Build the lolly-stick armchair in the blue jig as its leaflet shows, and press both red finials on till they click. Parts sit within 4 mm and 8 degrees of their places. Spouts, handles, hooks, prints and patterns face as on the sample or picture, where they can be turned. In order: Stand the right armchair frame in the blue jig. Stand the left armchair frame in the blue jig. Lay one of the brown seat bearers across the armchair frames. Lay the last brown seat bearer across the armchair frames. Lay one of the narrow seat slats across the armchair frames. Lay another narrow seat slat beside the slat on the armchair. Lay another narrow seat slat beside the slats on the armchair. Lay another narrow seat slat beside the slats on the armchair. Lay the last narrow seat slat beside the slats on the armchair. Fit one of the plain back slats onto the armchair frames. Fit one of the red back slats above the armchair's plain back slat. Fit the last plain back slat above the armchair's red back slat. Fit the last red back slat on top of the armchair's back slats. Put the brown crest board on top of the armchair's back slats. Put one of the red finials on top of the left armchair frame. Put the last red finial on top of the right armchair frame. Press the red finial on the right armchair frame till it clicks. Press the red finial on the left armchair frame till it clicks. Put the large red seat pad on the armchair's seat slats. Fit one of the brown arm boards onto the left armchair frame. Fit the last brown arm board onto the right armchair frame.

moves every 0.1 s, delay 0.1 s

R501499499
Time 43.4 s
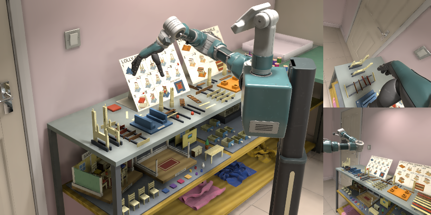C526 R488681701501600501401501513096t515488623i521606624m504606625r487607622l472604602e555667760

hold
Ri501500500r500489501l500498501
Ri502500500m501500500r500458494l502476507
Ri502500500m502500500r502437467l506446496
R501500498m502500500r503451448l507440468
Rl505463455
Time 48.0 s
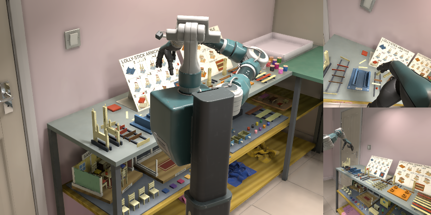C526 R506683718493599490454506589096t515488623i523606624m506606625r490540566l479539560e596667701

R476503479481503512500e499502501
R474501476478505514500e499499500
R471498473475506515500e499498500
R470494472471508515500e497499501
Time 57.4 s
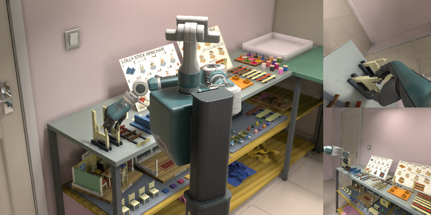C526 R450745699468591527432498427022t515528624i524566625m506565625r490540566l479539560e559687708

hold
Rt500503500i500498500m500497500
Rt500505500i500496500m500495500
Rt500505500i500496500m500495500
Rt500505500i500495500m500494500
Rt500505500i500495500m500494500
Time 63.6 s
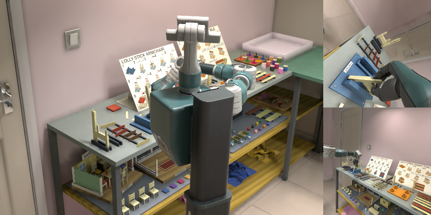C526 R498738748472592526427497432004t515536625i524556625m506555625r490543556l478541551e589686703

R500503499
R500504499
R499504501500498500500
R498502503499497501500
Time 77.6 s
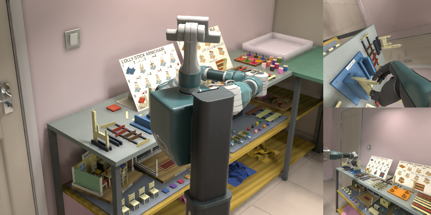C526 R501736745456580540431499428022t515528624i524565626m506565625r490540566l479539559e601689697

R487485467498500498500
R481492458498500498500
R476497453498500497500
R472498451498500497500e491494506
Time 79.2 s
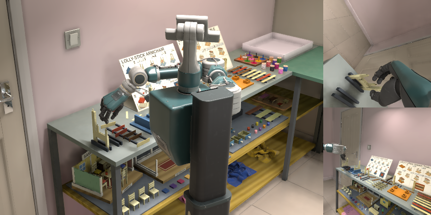C526 R446728688469590530431500428022t515528624i524565626m506565625r490540566l479539560e555680709

R491510496
R498510498500500500500
R500506498
hold
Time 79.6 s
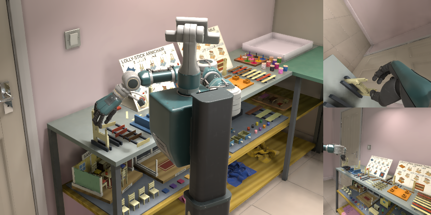C526 R441732686469591529431500428022t515528624i524565626m506565625r490540566l479539560e550682708

hold
R498504500
R496510501
R494518502
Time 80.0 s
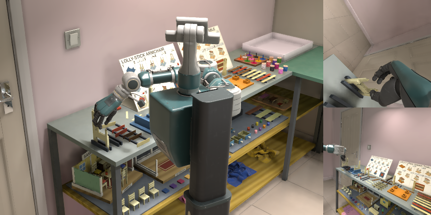C526 R440733686469591529431500428022t515528624i524565626m506565625r490540566l479539560e549683708

R494524502
R497526501
R499522499
R499515498
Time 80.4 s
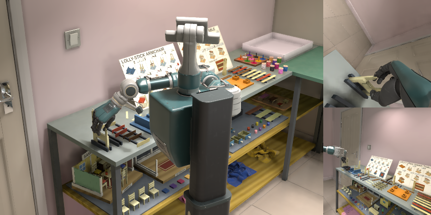C526 R438743688469591529431500428022t515528624i524565626m506565625r490540566l479539560e548688707

R499510498
R500505499
hold
R500500499
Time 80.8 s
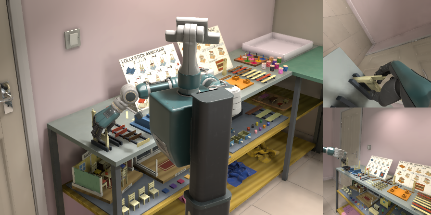C526 R438748687469591529431500428022t515528624i524565626m506565625r490540566l479539560e547691707

hold
Rt500503500i500496500m500497500
Rt500505500i500493500m500495500
Ri500493500m500495500
R500499499t500504500i499493499m500495500
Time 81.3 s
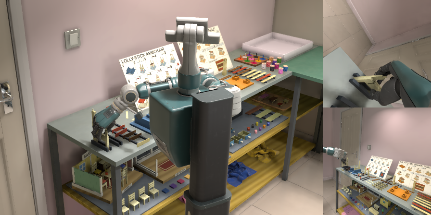C526 R438748688469591529431500428016t515531624i524562626m506563626r490540566l479539560e547691707

Rt500504500i499493499m500495500
Rt500504500i500494500m500495500
Rt500499500i500499500m500494500
Ri500500499m500497499
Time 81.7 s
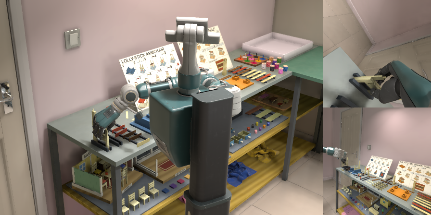C526 R438748688469591529431500428007t515533625i524555626m506557626r490540566l479539560e547691707

Rt501512497i498493498m500497498l500500499
Rt502523492i498489496m500494496r500500497l500500497
Rt503528489i497486494m499490494l501500497
Rr500500497
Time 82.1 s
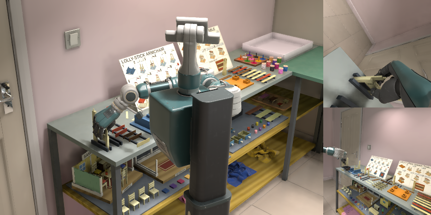C526 R438748688469591529431500428005t515534625i524554626m506555625r490540565l479539559e547691707

Rt503525490r500500497l501501498
Rl501500498
Rr500500497l500500498
Rr500500497l500500498
hold
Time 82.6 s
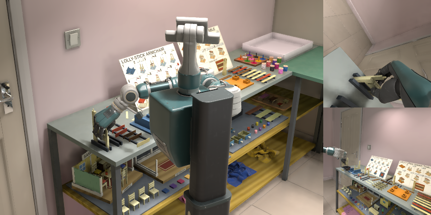C526 R438748688469591529431500428004t515535624i525554626m505555625r490540560l479539554e547691707

Ri496486494r500501498l500501498
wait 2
R499495498r499501499l500501499e499495500
R500489499e500491501
R503484501
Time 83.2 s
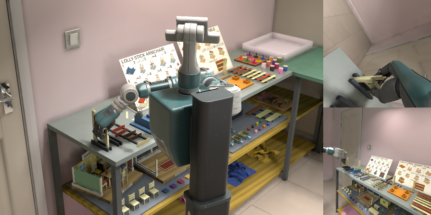C526 R438746688469591529431499428004t515535624i525554626m505555625r490541557l478541552e547691707

R507482505t502525490r500501499l500501499
R516483514500499500500
R525486522
R533489529499500500500
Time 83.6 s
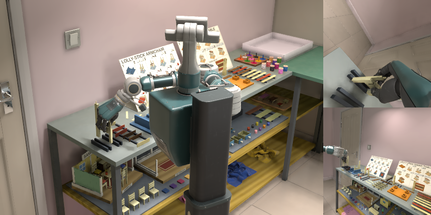C526 R443740692469590529431499427004t515535624i525554626m505555625r490542556l478542551e552687708

R537490533499500500500e539500500
R538491535e540500498
R538491536500499501500t503525490i495485494m501491496r500501500e536498497
R538492536
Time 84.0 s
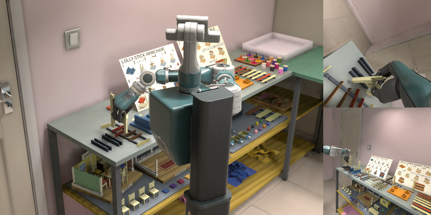C526 R459735707468591528431498427004t515535624i525554626m505555625r490542556l478542551e568686708

R539490536
R539491535499500500500
R537491534
R533494530e518498495
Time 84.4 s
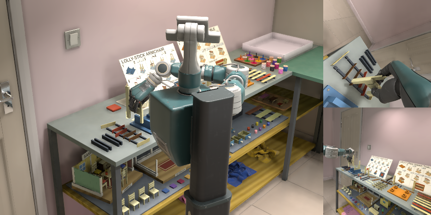C526 R476732723467590527432497427004t514535624i522554626m507555625r490543556l478542551e582686706

R528498525e514497496
R520505519500500500500
R512511512
R506513505
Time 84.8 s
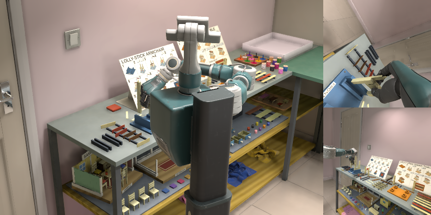C526 R487733733467590526432496427004t514535624i522554626m507555625r490543556l478542551e589686703

R502510501
R501506499
hold
Rt505525490m498490495
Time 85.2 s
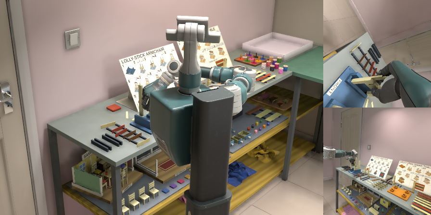C526 R488736734467591526432497427004t514535624i522554626m507555625r490543556l478542551e589688703

hold
R499499499
R497500499498501500500
R495502499496503499500
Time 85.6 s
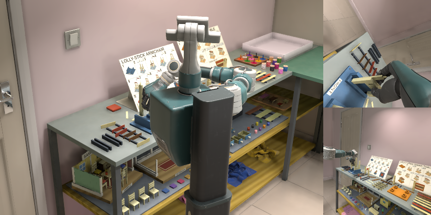C526 R488736734467591526432496427004t514535624i522554626m506555625r490543556l478542551e589688703

R494503499496504499500
R495503500496504499500
R495503499496502499500
R496503499496500499500
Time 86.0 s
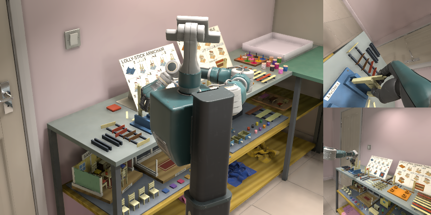C526 R486738734469593522428493431004t514535624i522554626m506555625r490543556l478542551e587689704

R496503499496499499500
R498503499
R499504498
R500504499
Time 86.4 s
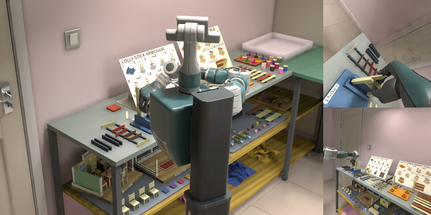C526 R485740734470594517429490431004t514535624i522554626m506555625r490543556l478542551e584690704

R499503499
R497501499501502499500
R495501499502504499500
R497501498503503501500
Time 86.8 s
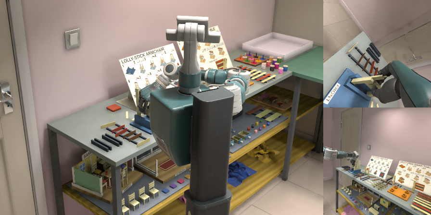C526 R484741734471594519427491432004t514535624i522554626m506555625r490543556l478542551e584691704

R501503497504502503500
R503504496504500504500t507525490
R502504496504499503500
R502505497504499501500
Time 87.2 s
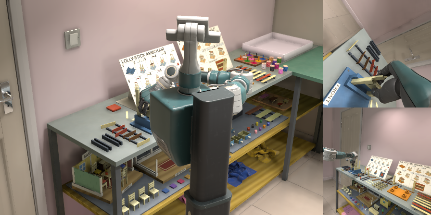C526 R485742734468592524427492433004t514535624i522553626m506555625r490543556l478542551e586692703

R502505497503499500500e503499499
R501505497
R500504498
R500504498
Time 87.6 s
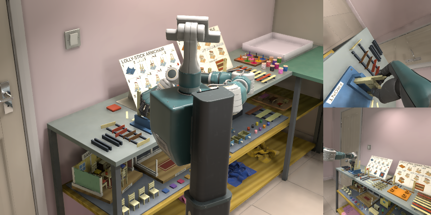C526 R485745733467591527427494432004t514535624i522554626m506555625r490543556l478542551e588692703

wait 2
Rt506522492i498486494m500491496
Rt502510497i500494498m500496498
Rt500499500i500501500m499500500
Rm499501500
Rt500499500i499502500m500502500
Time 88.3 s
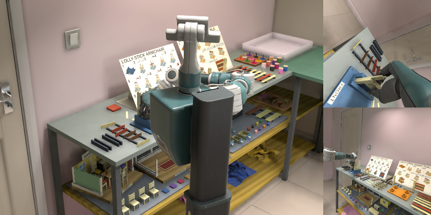C526 R485745733467591527427494432006t514534625i523554626m506556626r490543556l478542551e588692703

Rt500499500i499502500m500502500
R499499499t500497500i499504500m500504500
Rt501497500i500506500r500498503l500498503
Rt501500500i501505500r500499503l501497505
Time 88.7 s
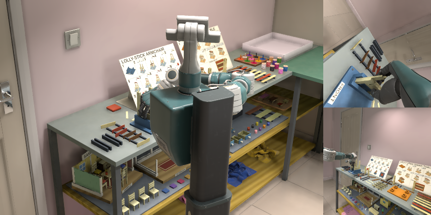C526 R486745733468591527427494432011t514532625i522557626m506559626r490543556l478542551e588692703

Rr500498507l500499503
Rt501502500i501500500r500500504l501499505
Rr500500504
Rr500500502l501499504
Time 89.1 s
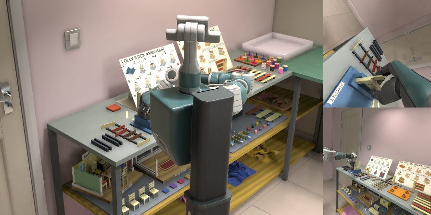C526 R485745733468591527427494432015t515531625i523562626m506561626r490541562l478540556e588692703

Rr500500502l500500502
R500499498
R500496498r500499501
R501491497r500499501
R502482496
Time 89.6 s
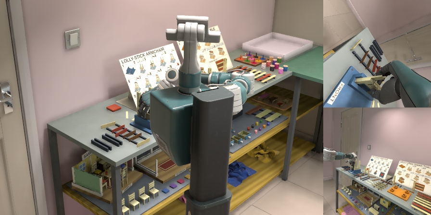C526 R485745733468591527427494432014t515532625i523561626m506561626r490541565l479539560e588692703

R503473495500501500500
R501470493499505499500
R497471491498510498500e505482501
R494477489497514498500
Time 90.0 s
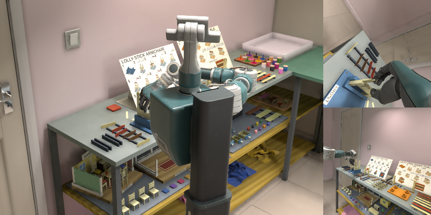C526 R486735732469591527425494434014t515532625i523561626m506561626r490540566l479539560e591688703

R493483488496516498500
R493491487495517497500
R492496487495518498500
R492501487495518498500
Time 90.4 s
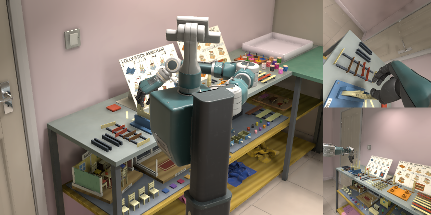C526 R484728727478593528412494453014t515532625i523561626m506561626r490540566l479539560e592682703

R493503487495518499500
R493506487495519499500
R492508487495519499500
R492511488494518500500
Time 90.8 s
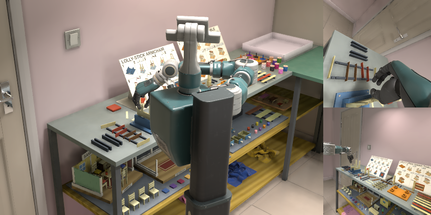C526 R482729723487596526403493478014t515532625i523561626m506561626r490540566l479539560e590679703

R493512488494518500500
R493513487495519500500e491504503
R493512487495519501500
R493512488495518502500
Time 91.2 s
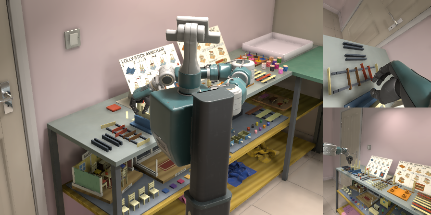C526 R479734718494598521400493506014t515532625i523561626m506561626r490540566l479539560e587680705

R493512488495518502500
R493513488495519502500
R493513488495519502500
R494513487495518502500
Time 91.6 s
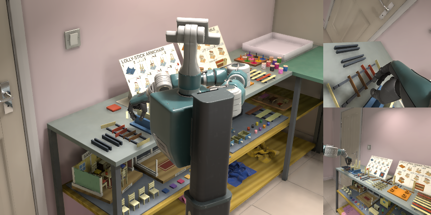C526 R476740713496599515406491533014t515532625i523561626m506561626r490540566l479539560e583686706

R494512488496518503500
R494511489496517503500
R494511490497514502500
R496510492498511502500
